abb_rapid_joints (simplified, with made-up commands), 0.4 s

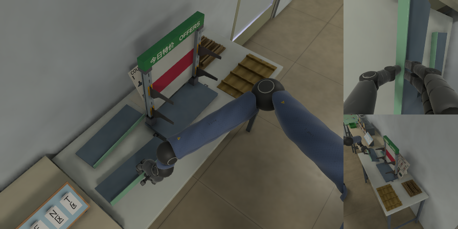R joints 86 7 -111 94 -54 -32 155, 790 191 99, 45 18 -88, 84 25 48, 2, tips 0 -10 175, 15 14 180, -15 15 179. Torso joints 835. Base. Camera 217 351 1399, 51 -28 -81, -48 -87 -1
MoveAbsJ [85.9,7.5,-111.5,94.5,-54.2,-31.8,154.8], v10, fine, tool0;
g_MoveTo 2.4;
Set_thumb [0.0,-10.5,175.1];
Set_index [15.2,14.2,179.8];
Set_middle [-15.2,14.7,179.0];
Set_torso [835.4];
Set_base [0.0,0.0,0.0];

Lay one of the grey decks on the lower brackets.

MoveAbsJ [89.7,16.0,-111.0,109.8,-55.1,-33.2,158.2], v300, fine, tool0;
g_MoveTo 0.0;
Set_thumb [0.0,9.3,165.4];
Set_index [15.2,-9.2,168.9];
Set_middle [-15.2,-6.4,169.0];
